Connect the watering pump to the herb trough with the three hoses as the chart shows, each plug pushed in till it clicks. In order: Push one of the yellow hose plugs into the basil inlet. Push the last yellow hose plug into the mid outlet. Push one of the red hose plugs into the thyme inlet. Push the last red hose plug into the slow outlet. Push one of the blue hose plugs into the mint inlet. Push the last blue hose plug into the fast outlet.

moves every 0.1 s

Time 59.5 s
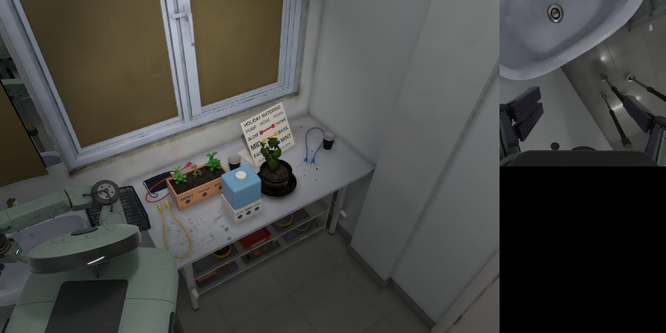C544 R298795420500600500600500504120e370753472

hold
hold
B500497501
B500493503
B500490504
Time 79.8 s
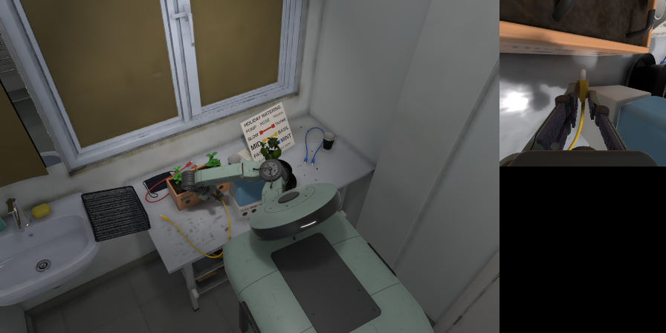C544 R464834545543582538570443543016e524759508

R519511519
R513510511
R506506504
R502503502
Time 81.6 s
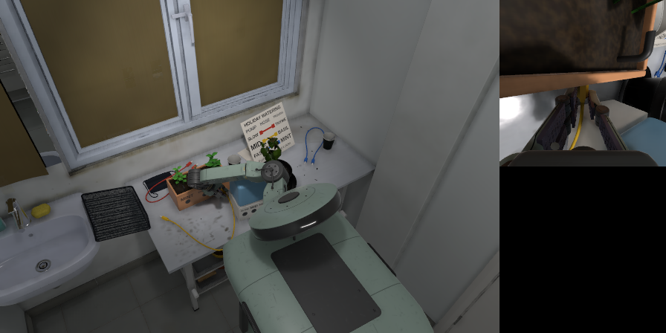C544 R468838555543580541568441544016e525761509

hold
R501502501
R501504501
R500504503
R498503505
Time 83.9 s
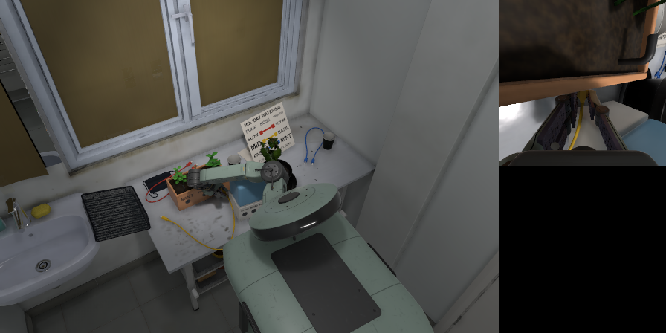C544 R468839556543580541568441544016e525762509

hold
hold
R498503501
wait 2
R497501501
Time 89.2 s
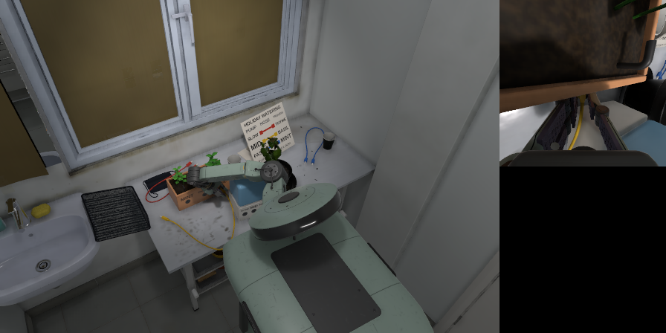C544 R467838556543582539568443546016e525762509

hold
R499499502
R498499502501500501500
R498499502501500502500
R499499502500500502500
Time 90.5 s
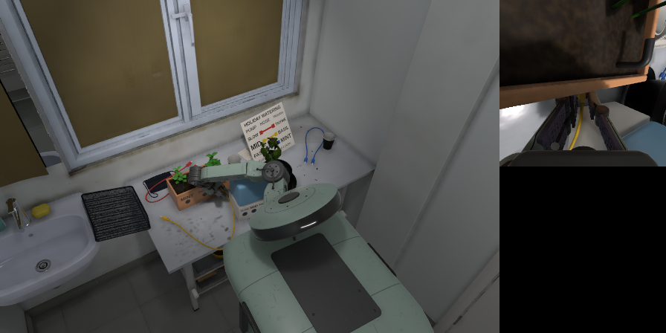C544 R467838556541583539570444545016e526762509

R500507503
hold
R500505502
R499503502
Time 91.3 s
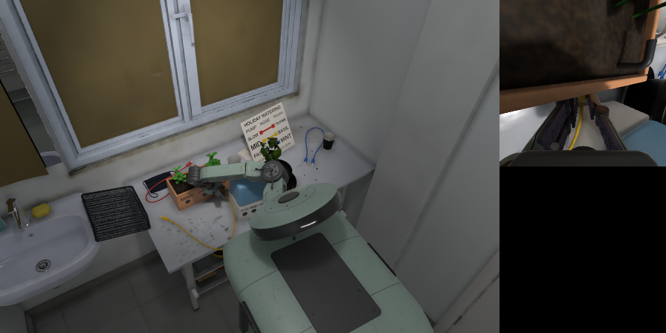C544 R467838556542582538569444545016e525762509

hold
R499498501
R498498502
hold
R497498501
R496498501
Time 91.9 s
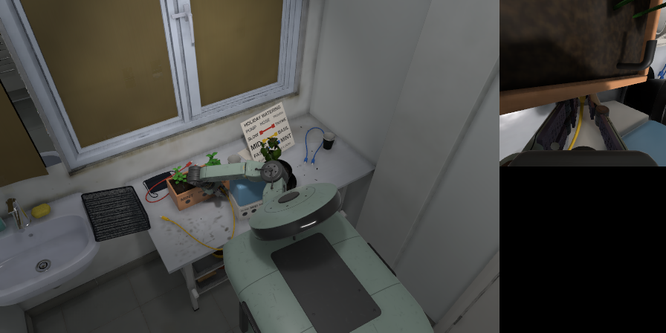C544 R467838556542582538569444545016e525762509

R496497500
R496496500
R495496501
R496496501
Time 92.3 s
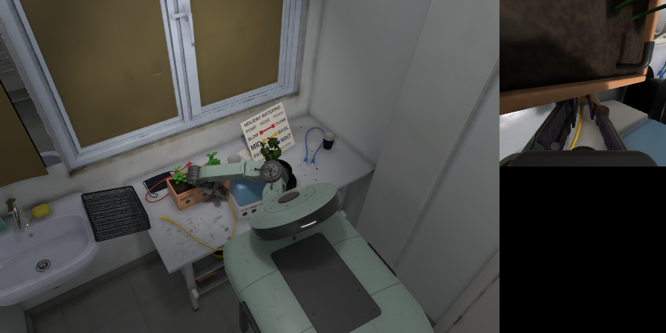C544 R467838556543582537569443545016e524762509

R496497500
R497498501
R497499501
R497499502
R497500502
hold
R497498501
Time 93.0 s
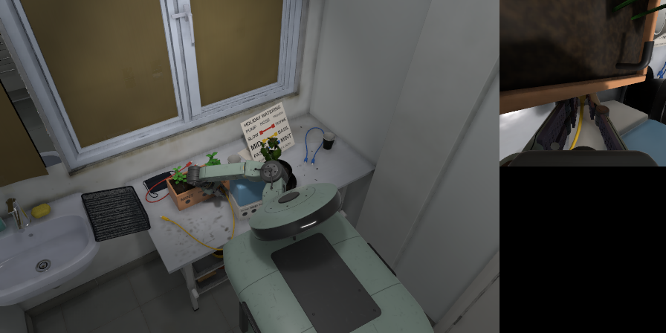C544 R467838556543582538569443545016e524762509

R497497501
R498496501
R498495502
R498494502
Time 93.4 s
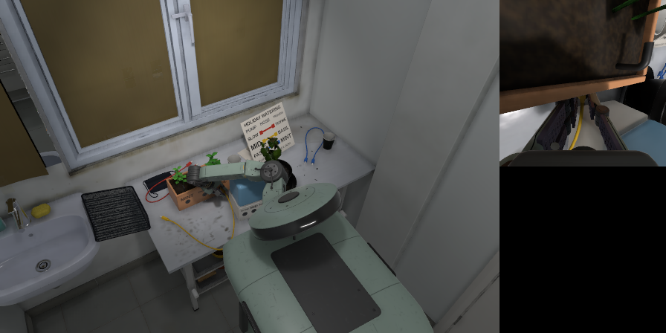C544 R467838556542582537569444546016e524762509

R498493502
R499492502
R499493503502499501500
R500499500500500500500
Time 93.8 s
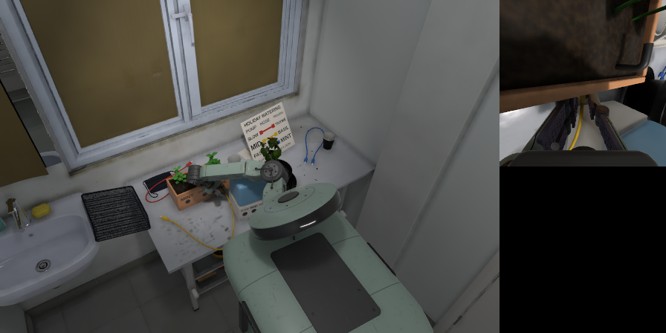C544 R467837556542583537569444547016e525761509

hold
hold
hold
hold
R498500502502500500500
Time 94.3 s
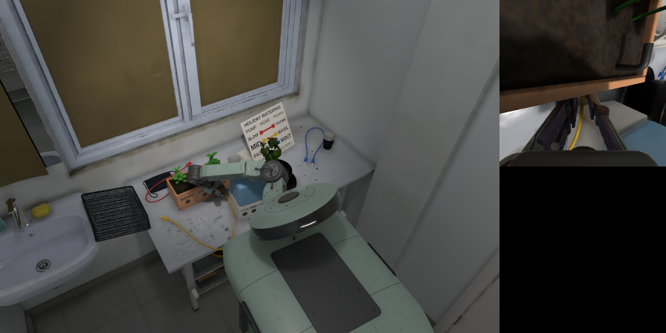C544 R467837556542583537569444546016e525762509

R497500505
R495500507503500499500
R494500510
R493501512504499500500
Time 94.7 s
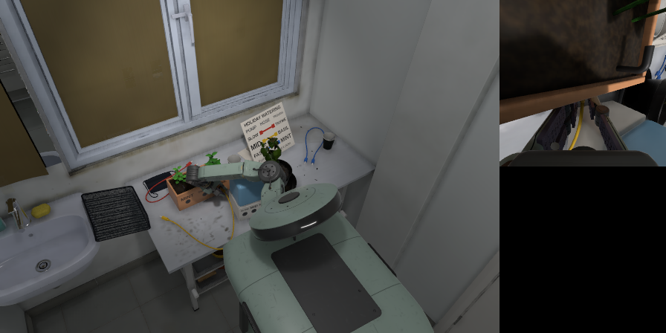C544 R467838557544581538568442545016e522762509

R493500511504499501500
R493500509
hold
hold
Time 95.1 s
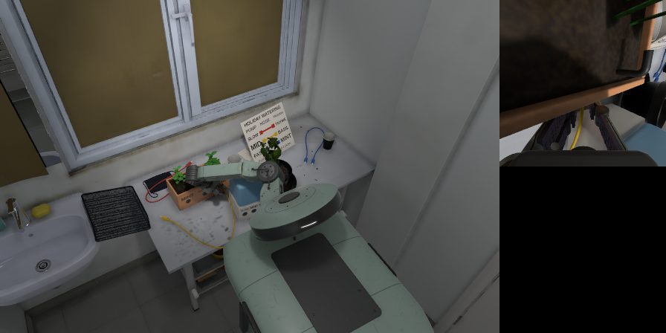C544 R466838559545580539568441544016e521763509

hold
R496499501
R498499499
R498499498
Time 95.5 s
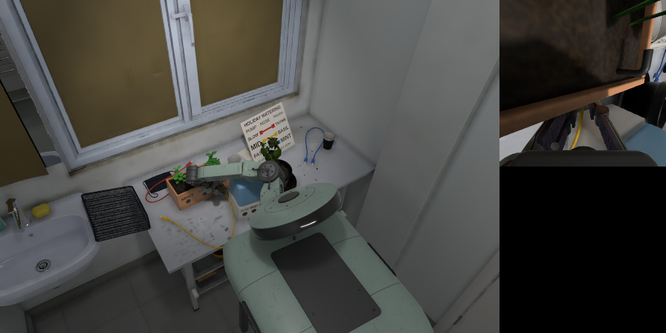C544 R466838559544580540568441543016e522762509

R499499497501499501500
hold
hold
hold
R500499500
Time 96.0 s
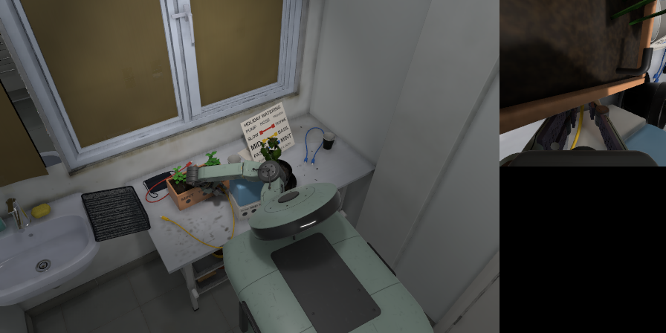C544 R466838559544580541568441543016e522762509

hold
hold
hold
R500500499500500500513
hold
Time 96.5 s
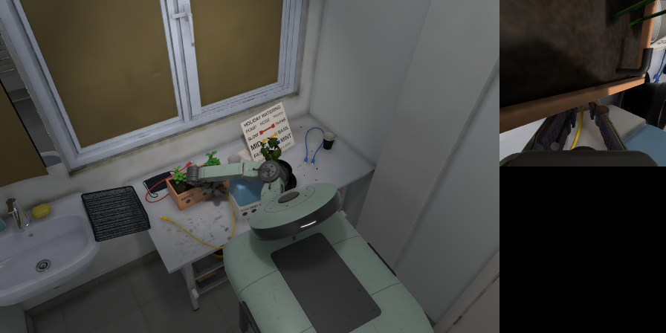C544 R466838559543580541568441544017e522762509

hold
R500500500
R498497497
R495489491
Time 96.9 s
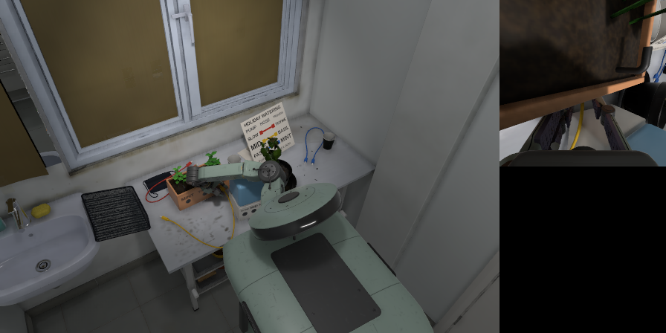C544 R466838558543580541568441544029e522762509

R491481484
R489475480
R485477477499498501500
R477487475498494504500
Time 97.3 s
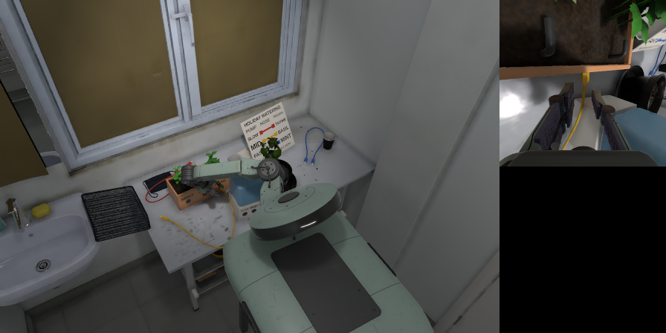C544 R461828550542581541568442545029e521756507

R470498472496490507500
R463504468495489508500
R458507465495490508503
R455507463495490508500
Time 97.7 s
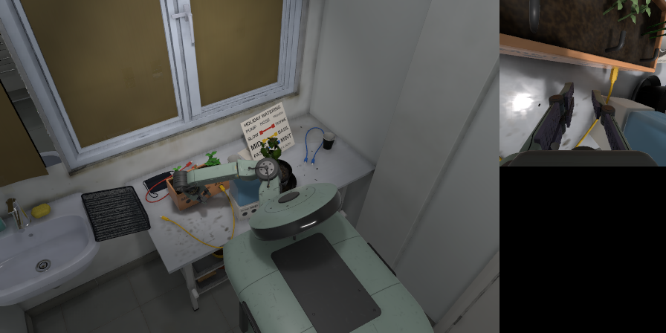C544 R445829536526587541566452558030e517756507

R455506465494491507500
R453505467493491508500
R452505472492490510500
R448504480489487513500
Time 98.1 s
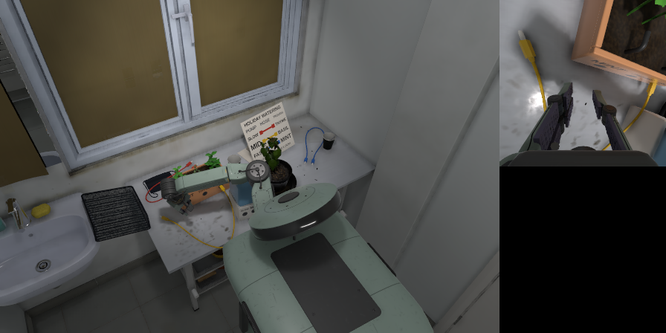C544 R425831522510593535562467571032e508761508

R448504490487485514500
R453503500486486514500
R462502505487488512500
R474501506491491509500
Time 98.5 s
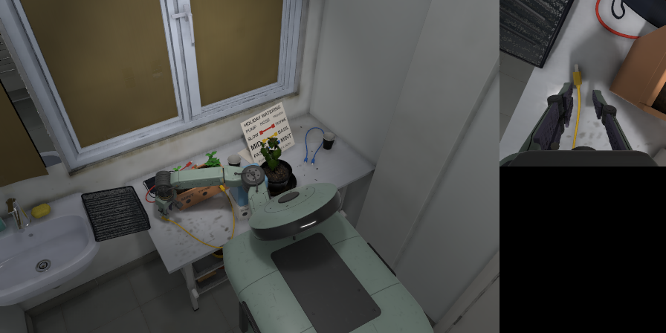C544 R405832520487598515549493587032e503771510

R484500504494495506500
hold
R498500501
hold
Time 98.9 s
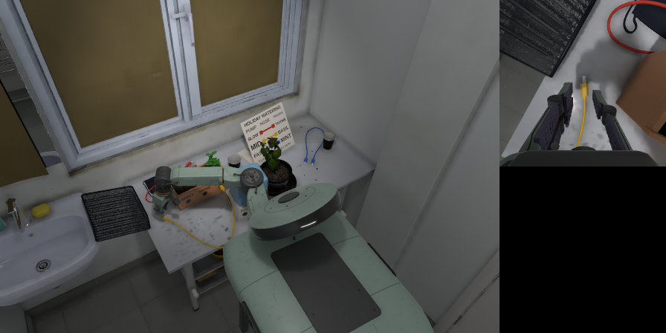C544 R400832521481598509546500589032e502774510

hold
hold
R501500500500499500500e500489498
Re499480496
R500499500500500500500e498476494
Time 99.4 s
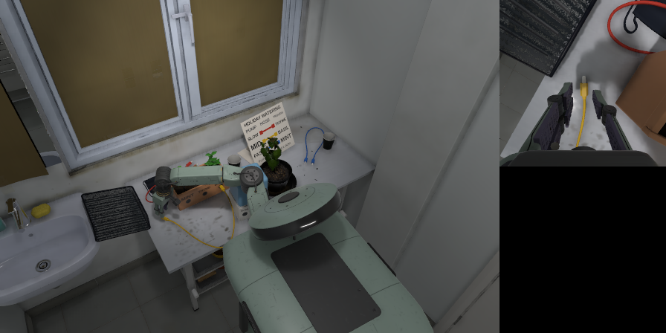C544 R401833521481598509545500589032e502770509

Re498482495
hold
hold
R504511500500499500500
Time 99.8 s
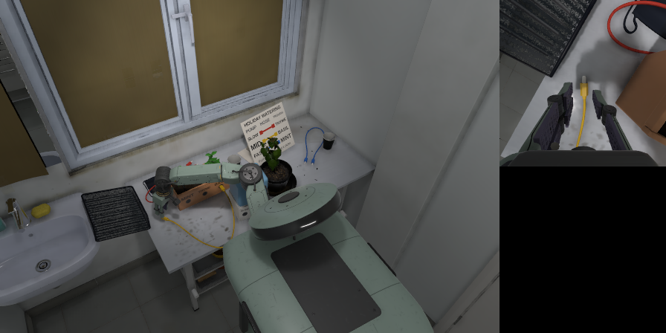C544 R401833521481598509545500589032e502765508

R507522500500498500500
R507529500
R504528500500499500500
R502522499
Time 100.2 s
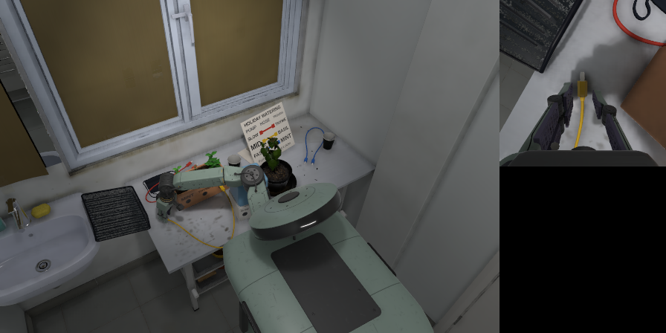C544 R403842521481598509544500590032e504770510

R501512500
R500504500
hold
R500503500500500500468
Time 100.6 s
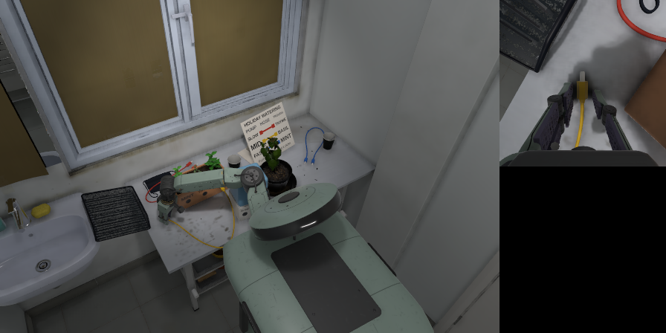C544 R403846521481598509543500590032e504771510

hold
hold
hold
hold
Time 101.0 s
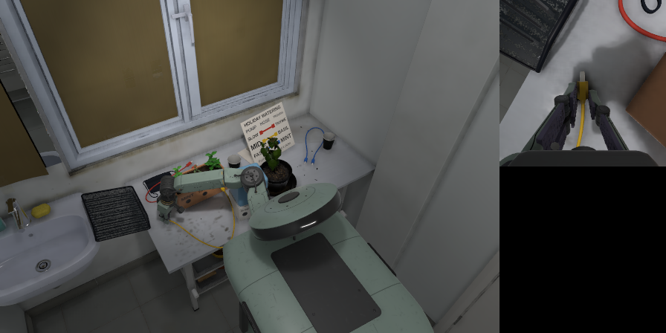C544 R403846521480598509543501590017e504772510

hold
hold
R501502501500500499500
R501501501
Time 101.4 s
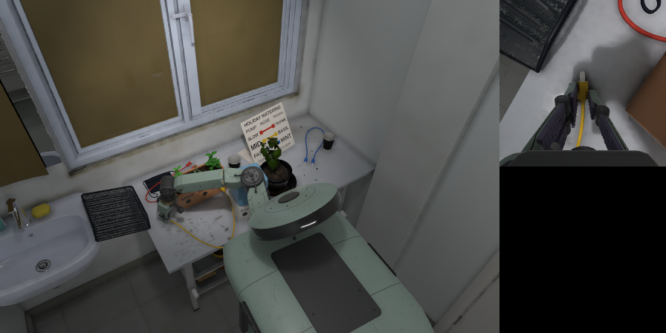C544 R403846521481598509543501590016e504772510

R501495501
R501488501
R500480500
R500477500
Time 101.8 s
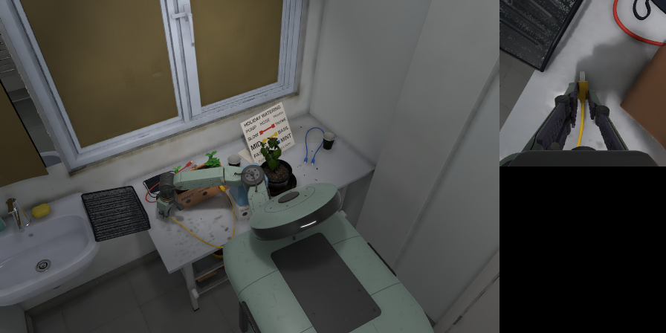C544 R403840521481598509543500590016e504769510

R500481500
R500488500
R500493500
hold
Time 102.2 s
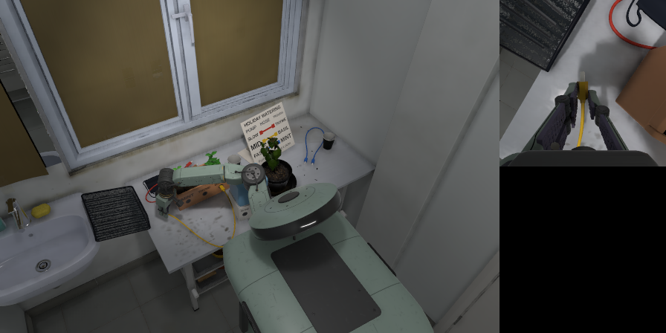C544 R403835521481598509543500590016e505766509

hold
hold
R510496500500501500500
R522490499500502500500e522487499
R536482498500503500500e536484499
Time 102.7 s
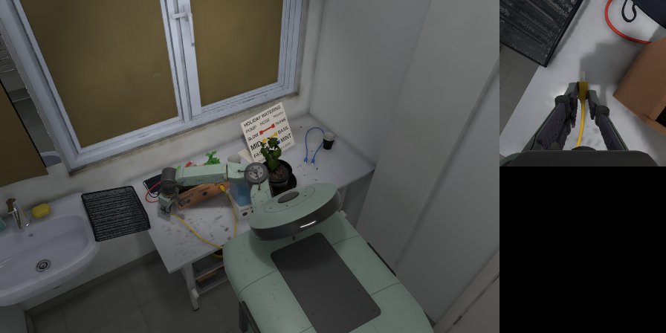C544 R408833521481598509544500590016e509764509

R547477496500504500500e547492500
R554477494500506500500e554497499
R555480491499507500500e554504497
R556484487499508499500e553503493
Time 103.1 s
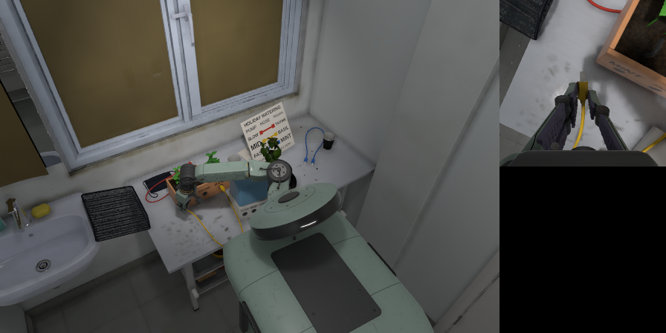C544 R430824518481597512552500586016e532762508

R557488484499510499500
R556491481499511499500
R556494479499512499500
R557497478500512500500
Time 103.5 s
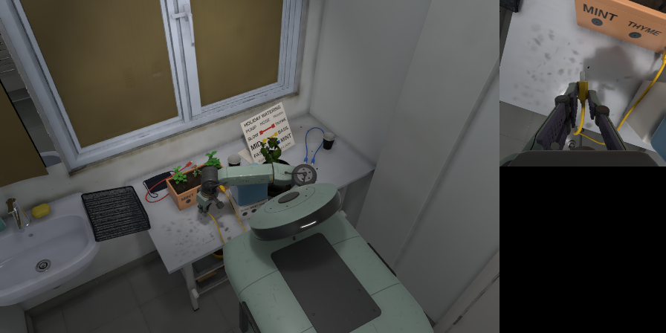C544 R454820510483597514565500576016e555759500

R558499479500513500500
R559502484499514500500
R560506490499514499500
R560511499500514499500
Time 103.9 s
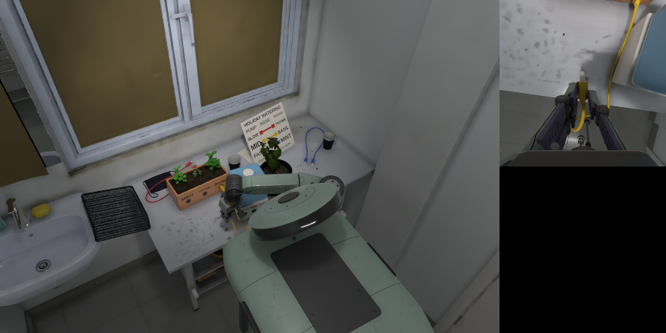C544 R480820503485597518579500562016e579760485

R560514506500514499500
R556517513500513500500
R551520518500513500500
R541522518500511499500
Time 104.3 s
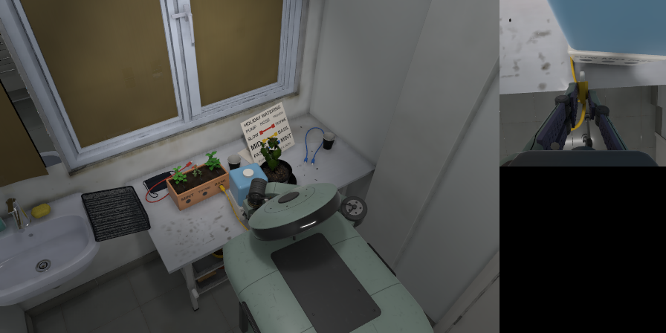C544 R504828508489597521589501545016e596768466

R528522514500507499500
R514521509
R504518505
R499510502
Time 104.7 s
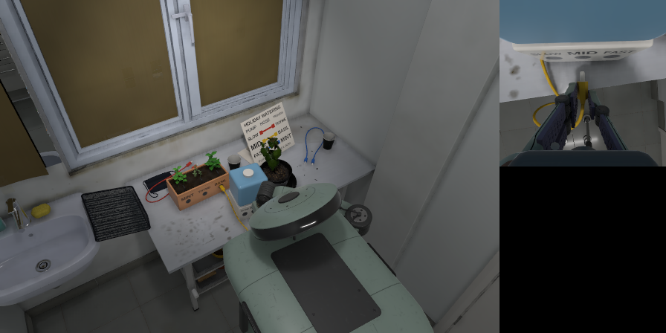C544 R512837512491597521592500539016e599773462

hold
hold
hold
R500500500500501500500
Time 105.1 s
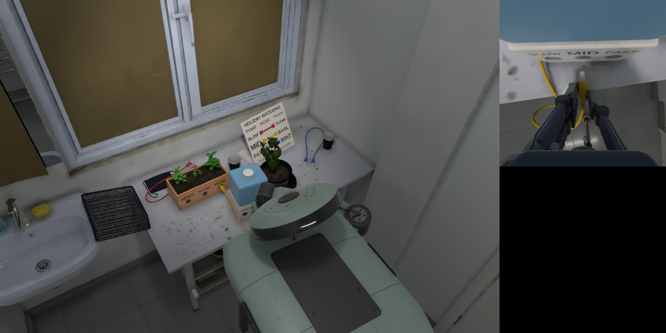C544 R511837512491597521592500539016e599773462

hold
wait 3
R500499501
R498499506
R496499511
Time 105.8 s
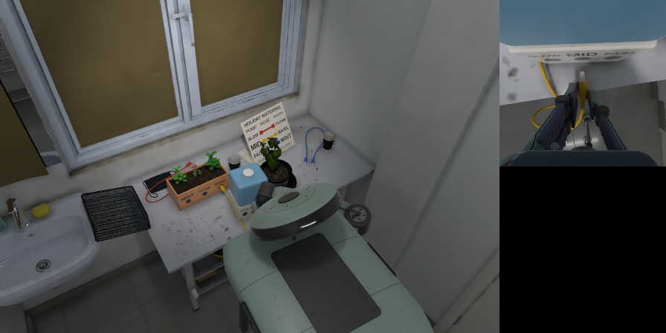C544 R511837513491597522592500538016e599773463

R495500512
R496500510
R497500509
R498500507
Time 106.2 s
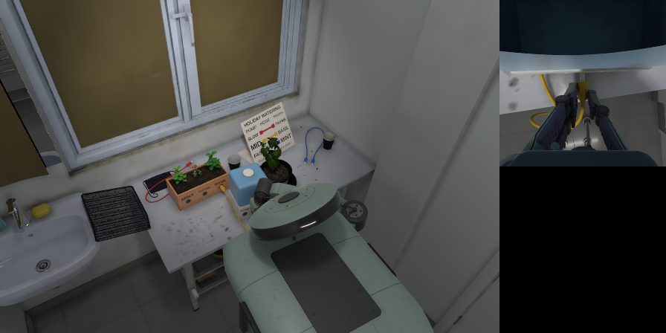C544 R509837518491597521592500538016e597773467

R498500504
hold
hold
R499500504
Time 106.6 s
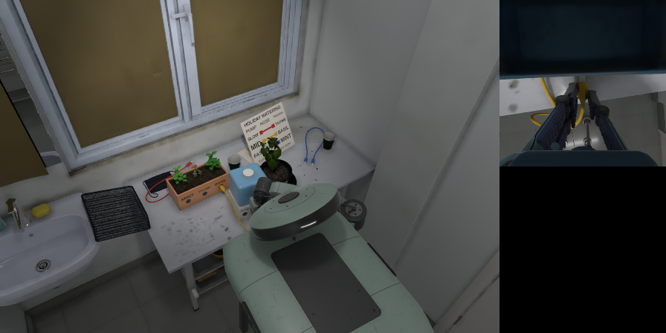C544 R509837519491597521592500538016e596773468

R497500507
R497500508
R497500509501500500500
R496500510
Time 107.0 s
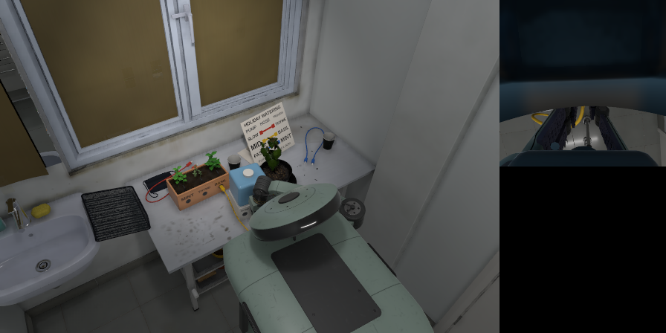C544 R508837520492598520592500538016e595772470

R495501511
R496501511
hold
hold
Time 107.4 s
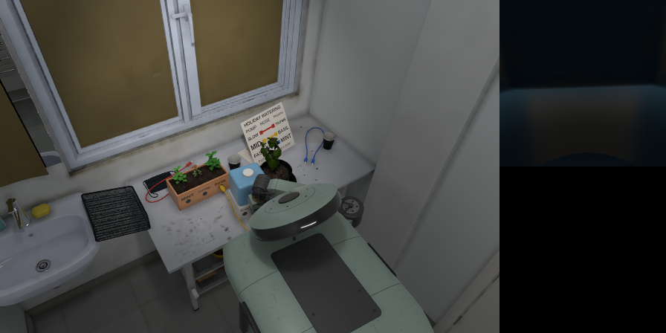C544 R508837522492598520592500539015e594772471

hold
R499501504
R500501502
R500501500
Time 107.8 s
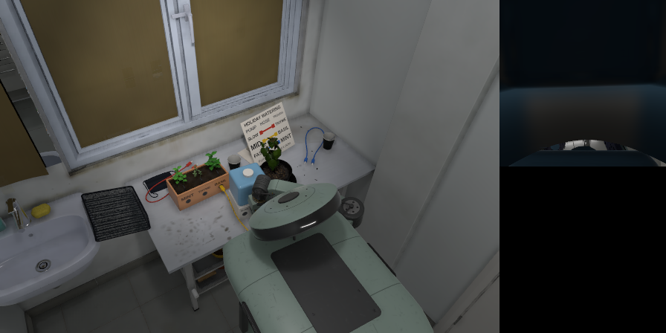C544 R508837522491597521592500539015e595772471

R501501499
hold
hold
hold
R501501499500500500514
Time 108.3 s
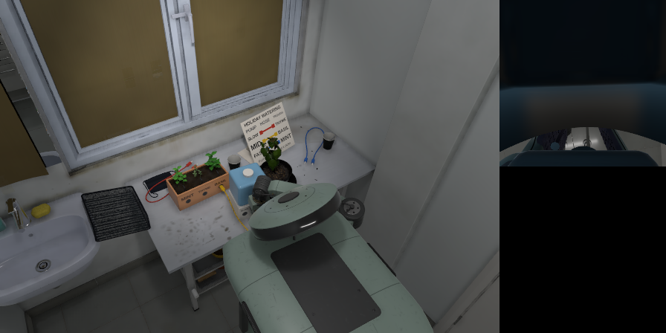C544 R508837522491597522592500539015e595773470

hold
hold
R500500500
hold
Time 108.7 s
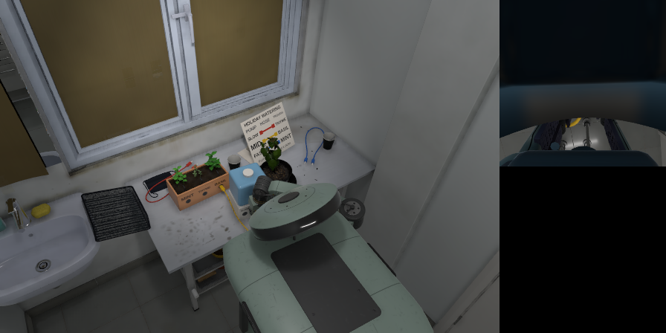C544 R508837521491597522592500539029e595773470

hold
R500495499
R501487496
R503478493
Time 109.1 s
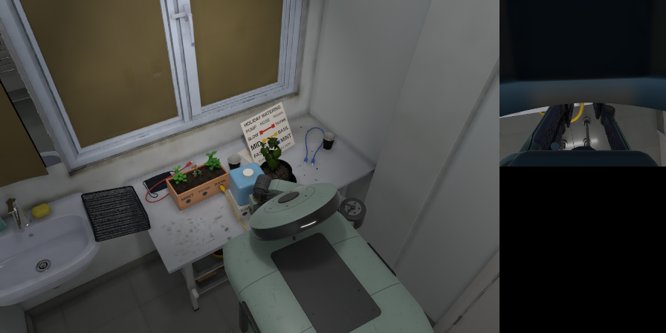C544 R508833520491597522592500539029e595771469

R504472491
R498471490499502500500
R489472487498506499500
R477475485497510499503
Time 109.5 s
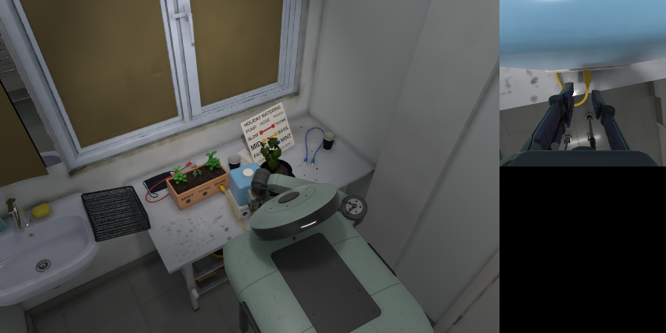C544 R506821515493598521595500533029e594764467

R465475483496513499500e472477529
R458475485495516499504e463484540
R453475491495518499500e456492546
R453476499496518500500e452491541
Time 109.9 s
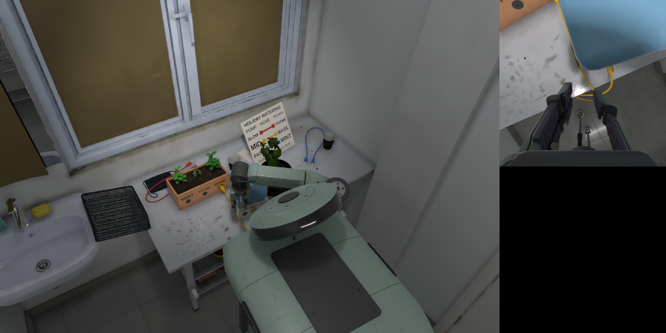C544 R487810510499599515600500509034e579757482

R452476507496519500500e447494540
R455478512497518500500e450491531
R460481513498516501500e456488520
R470485511499513501500
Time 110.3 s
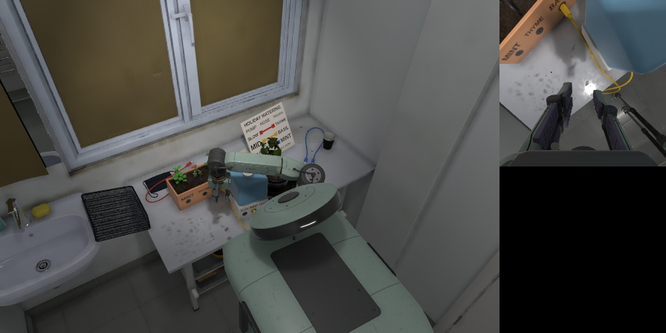C544 R469800515502599511599500483034e558752496

R480489508499508501500e478497509
R488494505499504500500e487503508
R496499502500502500500e495503504
hold
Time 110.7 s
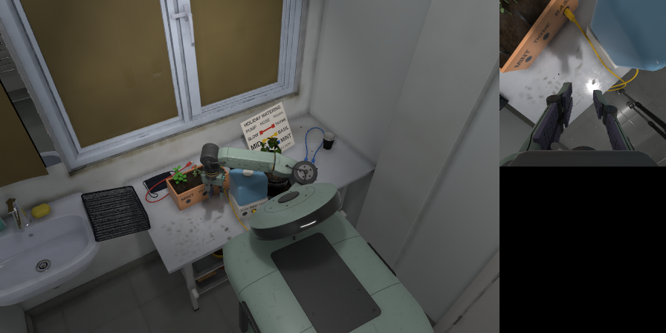C544 R464798516503600509597499477034e551752499

R501500500
hold
R500498500
R500491500e500492500
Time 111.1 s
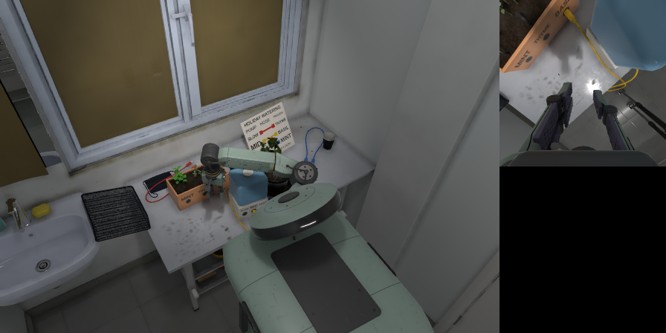C544 R464797516503599510597500477034e551752499

R500484500e500484500
R500482500e501480500
R500486500e501484500
R500493500
